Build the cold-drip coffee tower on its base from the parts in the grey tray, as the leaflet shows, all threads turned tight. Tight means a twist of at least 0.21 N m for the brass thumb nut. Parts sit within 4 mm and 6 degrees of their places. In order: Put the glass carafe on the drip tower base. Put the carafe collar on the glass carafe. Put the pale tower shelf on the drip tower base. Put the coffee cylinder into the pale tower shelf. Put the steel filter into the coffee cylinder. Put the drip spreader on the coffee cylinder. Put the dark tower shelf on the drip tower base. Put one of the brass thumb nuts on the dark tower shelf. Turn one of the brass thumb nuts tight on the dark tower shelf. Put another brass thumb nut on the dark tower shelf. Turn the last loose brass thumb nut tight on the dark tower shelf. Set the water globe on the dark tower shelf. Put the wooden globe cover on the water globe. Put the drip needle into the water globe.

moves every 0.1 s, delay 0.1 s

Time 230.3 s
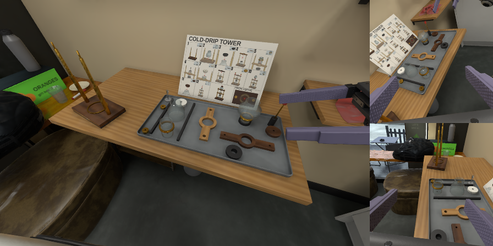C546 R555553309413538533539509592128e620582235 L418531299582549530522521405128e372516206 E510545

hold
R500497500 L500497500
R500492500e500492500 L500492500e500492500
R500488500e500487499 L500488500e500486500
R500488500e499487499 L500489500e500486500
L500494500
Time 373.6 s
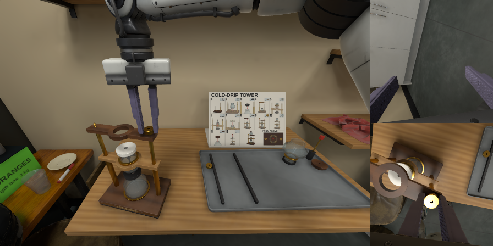C530 R477552329500600500600500496026e546487300 L549697142585551517459582459128e469592142 E476530

R499499499500554500500e500500500
R499499499500554500500e500500500
R499499499500554500500e500499499
R499499499500555500500e500499499
R500499500500552500500
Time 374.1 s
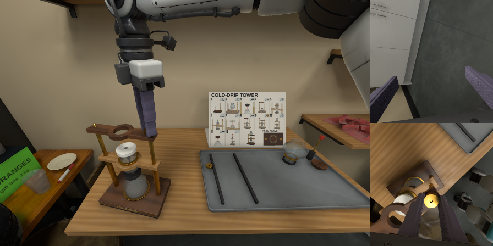C530 R476552329500600500550500414027e546487300 L549697142585551517459582459128e469592142 E476530

R501499500500533500500
hold
R501500500500503500500
hold
R501500499500501499513
hold
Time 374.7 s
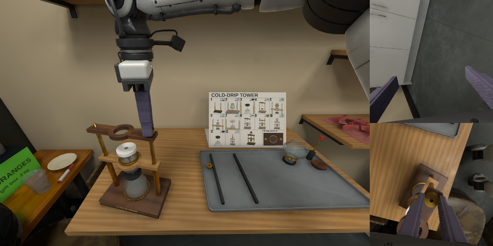C530 R476553329499600500514500401026e546485298 L549697142585550517459582459128e469592142 E476530

hold
hold
R501500500
hold
hold
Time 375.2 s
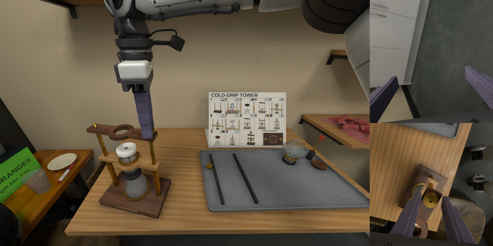C530 R477553329500600500513500401039e545485298 L549697143585551517459582460128e469592142 E476530

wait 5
R500501500
hold
hold
hold
R500488500
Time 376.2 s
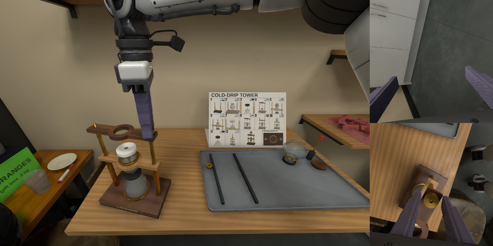C530 R477553329500600500513500401039e545485298 L549697143585551517459582460128e469592142 E476530

R500476500500499500500
R502477500500492500500
R505485501500485500500
R510494503500479500500
R513502504500475500500
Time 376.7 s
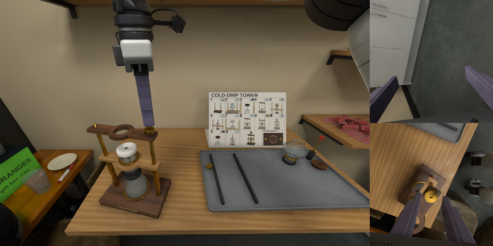C530 R478544329500600500528500404039e545485297 L549697143585550517459582460128e469592142 E476530

R516509504500474500500
R517512505499474500500
R518515506499474500500
R518517508500474500500
R519517508500474500500
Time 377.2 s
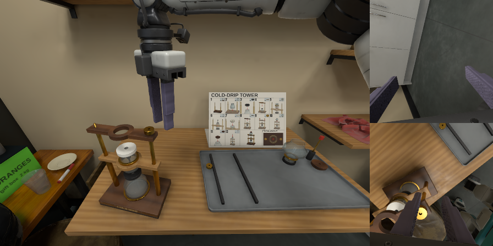C530 R487550332500600500570500429039e555488303 L549697142585551517459582460128e469592142 E476530

R519518509500474500500
R519519510500474500500
R519519510500474500512e517511507
R519519510500474500500
R518519510500474500500
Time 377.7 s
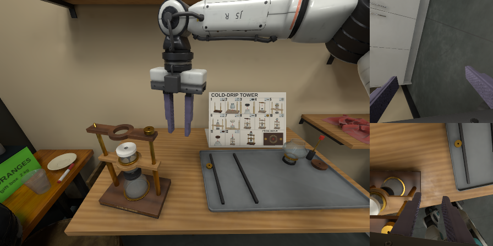C530 R497559337500600499594500467039e566495308 L549697143585551517459582459128e469592142 E476530

R518520511500474500500
R518520512501474500500
R518520513501474500500
R518519513500474499500
R518520514500474499500
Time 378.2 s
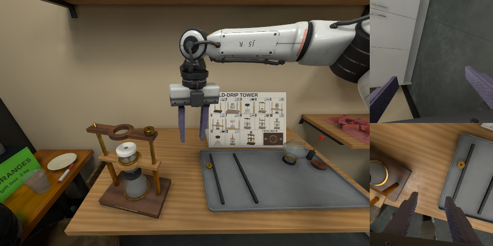C530 R508571344500600500598500521051e575503312 L549697143585551517459582460128e469592142 E476530

R517520514500474500500
R517520514500474500500
R516521514500474500500e511513503
R516522514500474500500e510512502
R516522514500474500500e509513502
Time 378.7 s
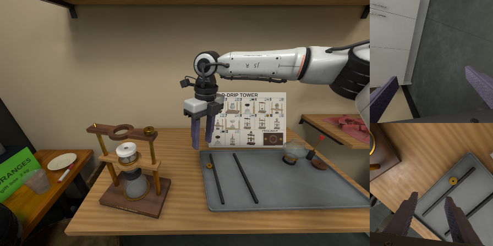C530 R516581351500600500579500561051e582512315 L549697142585551517459582460128e469592142 E476530

R515522515500473500500e508514503
R515523515500473500500e507514503
R514524514500474500500
R513524514501474500500
R511525513501474500500
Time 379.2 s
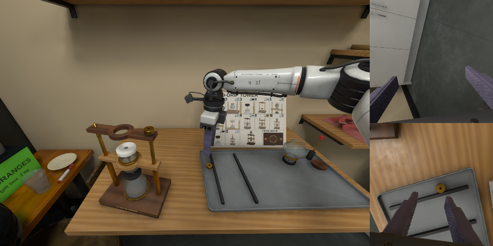C530 R524593359500600499540501592051e586519316 L549697143585551517459582460128e469592142 E476530

R509526511500475500500
R507522507500480500500
R503517504500486500500
R501509501500492500500
hold
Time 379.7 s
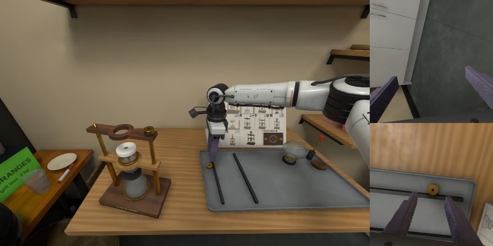C530 R529606364500600499499501600051e587526318 L549697143585551517459582460128e469592142 E476530

hold
hold
hold
R499512501
R498524502501500500500
R498532502
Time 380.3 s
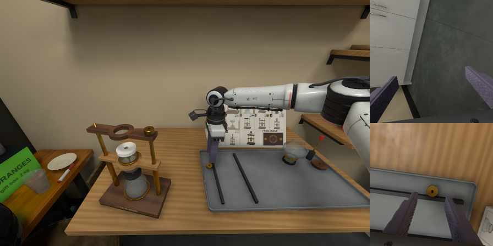C530 R528608364500600500498500600051e587527318 L549697143585551517459582460128e469592142 E476530

R499533501e495510504
R500528500e496508503
R500519500
R500509500
R500503500
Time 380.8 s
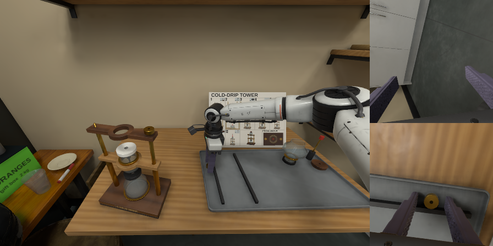C530 R528624364500600500498500600051e584532320 L549697143585551517459582460128e469592142 E476530

hold
R500500500500500500460
R500500500500500500460
R500500500500500500460
hold
R500500500500500500463
hold
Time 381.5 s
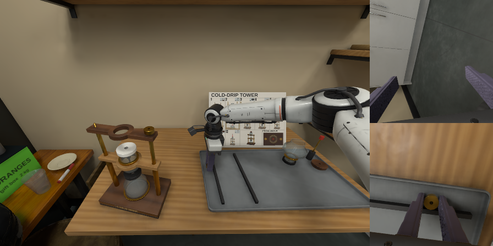C530 R528624364500600500498500600027e584533320 L549697143585551517459582460128e469592142 E476530

hold
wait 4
R500486500
R500471500
R498459501500497500500
R495454503499493500500
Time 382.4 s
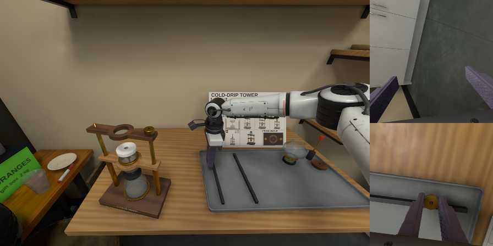C530 R528616364500600501498499600026e585530320 L549697143585551517459582460128e469592142 E476530

R491450506499488500500
R486448507500484500500e485479500
R483447508500483500500
R483449508500484500500
R486457507500488499500
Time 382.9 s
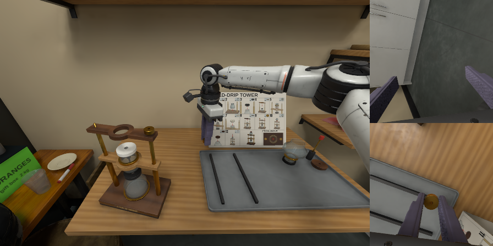C530 R521588368499600500472500596026e580521319 L549697143585550517459582460128e469592142 E476530

R489467505500492499500
R494482503500496500500
R498494501
hold
hold
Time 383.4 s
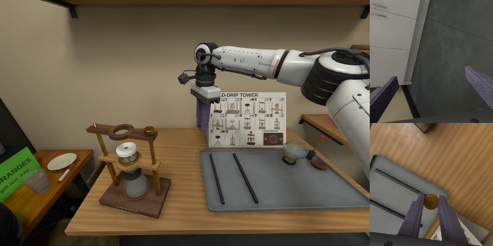C530 R517576370500600500462500593026e572516319 L549697143585551517459582460128e469592142 E476530

B500500504
B500500515
B500500531
R498500500 B500500546
B500500558
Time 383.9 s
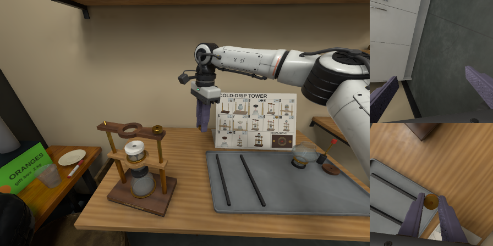C530 R517576370500600500462500593026e575516318 L549697142585551517459582459128e468592143 E476530

L501500501 B500500566
R499500500501499500500 B500500569
B500500567
B500500561
B500500551
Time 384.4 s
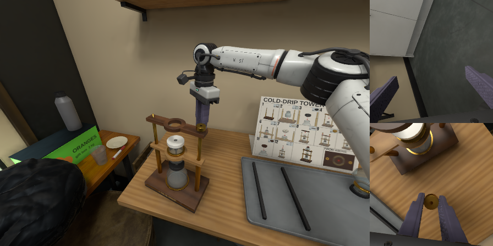C530 R517576370500600500462500592026e572516319 L550697143585550517459582459128e469592142 E476530

R501500500 B500500538
R502500500 L499500499 B500500522
hold
R502500500
hold
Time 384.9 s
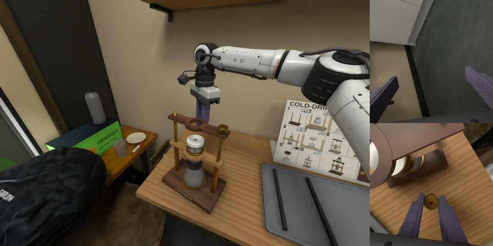C530 R517576370500600500462500592026e573516319 L549697143585551517459582460128e469592142 E476530

hold
hold
R495491499500499500500
R490480497500498500500
R483470493500496500500
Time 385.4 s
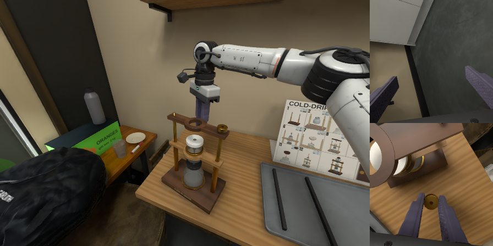C530 R516574369499600500461499592026e572515319 L549697142585551517459582459128e469592142 E476530

R479465490500495499500
R476462488500494499500
R475462487500494500500
R474464486500494500500
R475468486500494500500
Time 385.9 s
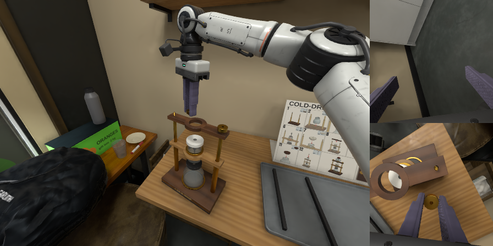C530 R504554363500600500452500587026e561508317 L549697143585550517459582460128e469592142 E476530

R479478488500495500500
R484488491
R492496495500499500500
hold
R500500500
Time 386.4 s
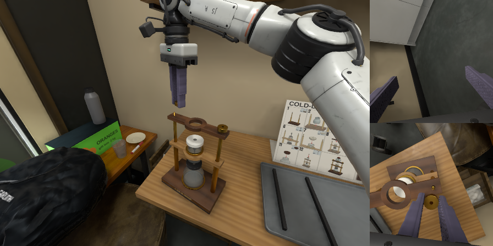C530 R495546359500600500446500584026e551503314 L549697143585550517459582460128e469592142 E476530

hold
R499500499
R493504496
R487507494
R489510495
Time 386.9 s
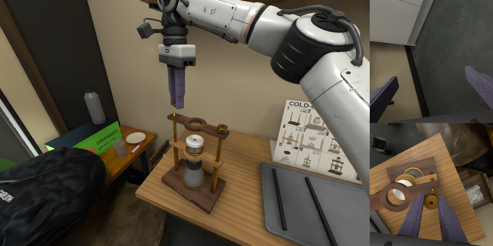C530 R493547357500600500446500584026e551504314 L549697143585551517459582460128e469592142 E476530

R496511498
R500511500
R501510500
R500507500
R500502500499500500500
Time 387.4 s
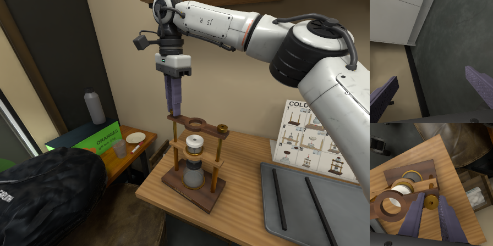C530 R492552357500600501446499584026e551506316 L549697142585551517459582459128e469592142 E476530

hold
hold
R499501500499522500500e499495496
R499501500499544500500
R499501500500552500500
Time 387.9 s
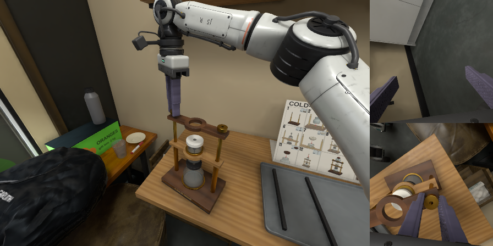C530 R492552357500600500467500594026e551505315 L549697143585551517459582460128e469592142 E476530

R500501500500552500500
R500501499500552500500
R500501499500552500500
R499501499500552500500
R499501499500553500500e499493495
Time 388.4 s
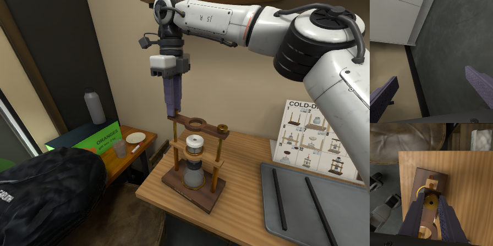C530 R492552357500600500560500580026e551502314 L549697142585551517459582459128e469592142 E476530

R499501499500553500500
R499501499500552500500
R499501499500552500500
R499501499500552500500
R499501499500552500500
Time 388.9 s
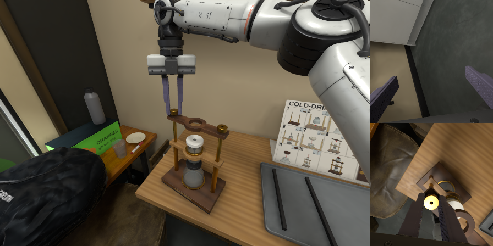C530 R492553357500600500600500493026e550499312 L549697143585551517459582459128e469592142 E476530

R499501499500552500500e497492493
R499501499500553500500
R498501499500553500500
R498501499500552500500e500499499
R498501499500552500500
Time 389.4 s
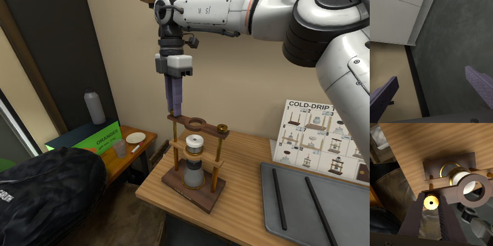C530 R492552357500600500549500413026e548496309 L549697143585551517459582460128e469592142 E476530

R498501499500552500500
R498501499500549500500
R498501499500530500500
R498501500500510500500
hold
